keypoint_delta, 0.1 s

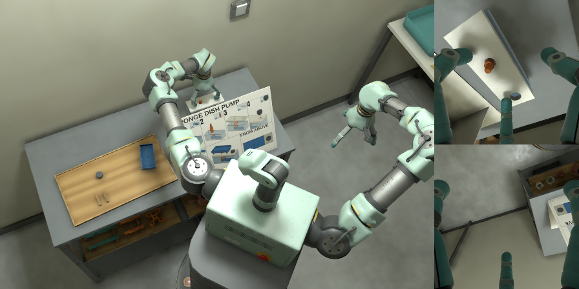R 533 1337 769, 0 100 0, -90 0 43, 142, tips 0 -82 147, 71 41 147, -71 41 147. L 7 1584 1085, 0 100 0, -40 0 92, 94, tips 0 55 147, 47 -28 146, -48 -28 146. Base. Camera 2477, 4 88 47, 100 -4 0

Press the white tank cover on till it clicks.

R500500500500501500500500500 L496500509497500505501500497t500500500i500500500m500500500 B500500500
